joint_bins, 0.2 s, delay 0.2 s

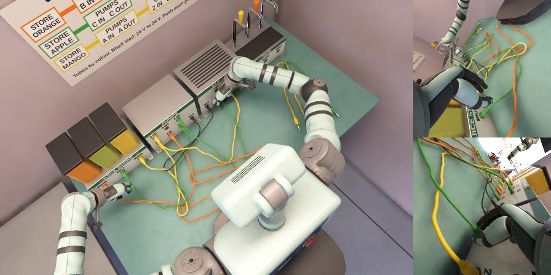R joints 54 60 -39 86 124 -81 -43, 543 -238 50, 14 1 -99, 3 100 1, 21, tips 12 23 104, 18 56 105, 4 56 105. L joints 70 94 -64 106 151 -71 -55, 453 302 148, 12 -1 -99, 0 100 -1, 20, tips 12 -23 105, 18 -55 105, 3 -56 105. Torso joints 211. Base. Camera 47 120 1104, 36 -17 -92, -64 -76 -10

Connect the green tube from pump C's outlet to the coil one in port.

126 131 128 132 129 128 129 67 128 128 128 128 128 128 128 128 128 128 128 128 128 128 128 128 62 128 128 128 128 128 128 128 128 128 128 128 128 128
